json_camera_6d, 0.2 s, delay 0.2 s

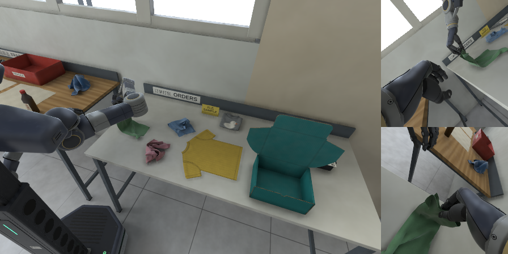R -463 -103 1294, 7 77 63, -92 -20 34, 0, tips 15 38 126, 22 51 126, 4 51 127, -13 47 121, -28 49 110. L -677 -44 1209, 33 33 88, -54 83 -11, 31, tips 15 -24 124, 21 -70 125, 4 -69 125, -13 -70 122, -28 -72 109. Base. Camera 923, 4 -75 -66
{"right": {"position": [-0.463, -0.103, 1.294], "rotation": [-0.392, 0.602, -0.695, -0.917, -0.201, 0.343], "gripper": 0.000, "thumb": [0.015, 0.038, 0.126], "index": [0.022, 0.051, 0.126], "middle": [0.004, 0.051, 0.127], "ring": [-0.013, 0.047, 0.121], "little": [-0.028, 0.049, 0.110]}, "left": {"position": [-0.677, -0.044, 1.209], "rotation": [0.775, 0.438, -0.456, -0.539, 0.834, -0.114], "gripper": 0.031, "thumb": [0.015, -0.024, 0.124], "index": [0.021, -0.070, 0.125], "middle": [0.004, -0.069, 0.125], "ring": [-0.013, -0.070, 0.122], "little": [-0.028, -0.072, 0.109]}, "base": [0.000, 0.000, 0.000]}

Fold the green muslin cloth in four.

{"right": {"position": [-0.429, -0.097, 1.284], "rotation": [-0.393, 0.599, -0.697, -0.913, -0.348, 0.215], "gripper": 0.001, "thumb": [0.016, 0.055, 0.121], "index": [0.020, 0.042, 0.123], "middle": [0.005, 0.046, 0.124], "ring": [-0.013, 0.047, 0.121], "little": [-0.028, 0.050, 0.110]}, "left": {"position": [-0.677, -0.044, 1.209], "rotation": [0.775, 0.438, -0.455, -0.539, 0.834, -0.115], "gripper": 0.031, "thumb": [0.015, -0.024, 0.124], "index": [0.021, -0.070, 0.125], "middle": [0.004, -0.070, 0.126], "ring": [-0.013, -0.070, 0.122], "little": [-0.028, -0.072, 0.109]}, "base": [0.000, 0.000, 0.000]}
